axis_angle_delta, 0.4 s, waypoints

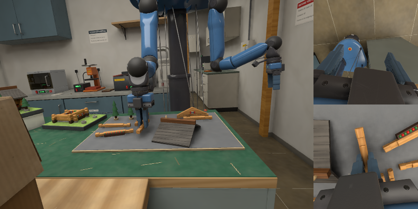R 539 -314 43, 1 0 -100, -35 -94 0, 13. L 352 406 109, 7 5 -100, 88 -47 4, 94. Base. Camera 1175 -316 271, -97 9 -23, 11 99 -7

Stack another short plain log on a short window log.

right position: -8.5 -13.2 3.2; rotation: 0.06 0.02 -1.00 1.0; gripper: 0.0
left position: 0.0 0.0 0.0
base: 0.0 0.0 0.0
